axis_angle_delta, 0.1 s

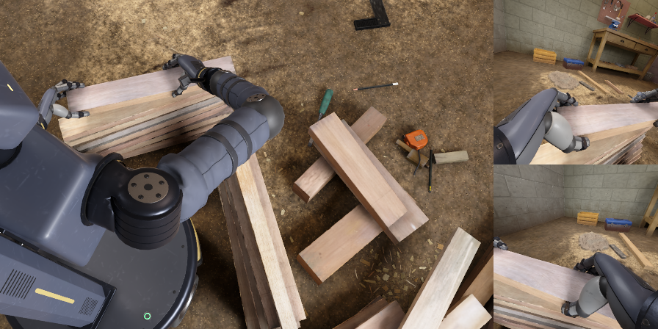R 532 29 325, -27 54 -80, 77 62 16, 69, tips 14 4 125, 20 90 128, 3 87 126, -12 88 122, -26 95 107. L 370 232 328, 59 -56 -58, -76 -62 -18, 68, tips 14 -7 125, 21 -90 128, 3 -90 126, -13 -89 122, -28 -91 108. Camera -72 -447 1575, 33 13 -93, 39 -92 1

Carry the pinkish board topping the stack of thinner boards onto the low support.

right position: 0.5 -4.5 1.4; rotation: 0.00 0.00 -1.00 3.0; gripper: 5.5; thumb: 0.0 3.3 -0.4; index: 0.0 -0.6 0.1; middle: 0.1 -1.3 -0.2; ring: 0.0 -0.1 0.0; little: 0.0 -0.2 0.1
left position: 1.4 -3.7 1.3; rotation: 0.00 0.00 -1.00 2.0; gripper: 5.3; thumb: 0.3 -3.3 -0.5; index: -0.3 0.6 0.1; middle: 0.2 1.7 -0.2; ring: 0.1 0.6 0.0; little: 0.1 0.3 0.1
